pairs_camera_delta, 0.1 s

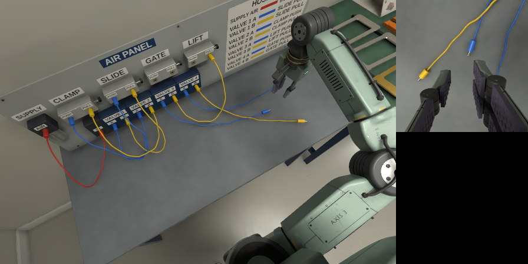R 298 -149 697, 10 43 90, -61 -69 40, 28. Base. Camera 753, -8 -44 -89

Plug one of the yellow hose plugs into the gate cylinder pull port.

position x=+51 y=+32 z=+23 rotation rx=+1.5 ry=+9.4 rz=+17.9 | base forward=+0 left=+0 turn_left=+0.0
